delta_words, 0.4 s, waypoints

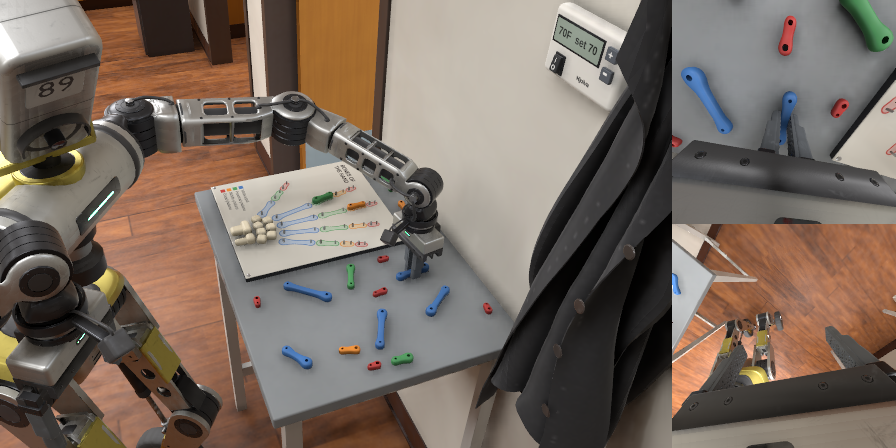R -281 615 442, 0 100 0, -24 0 -97, 110. L 173 895 958, 0 100 0, -48 0 88, 11. Base. Camera 910, 1 63 78, 100 -1 0

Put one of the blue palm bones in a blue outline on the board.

R right 0 L left 1 up 25 tipaway 0 close 11 B500500500
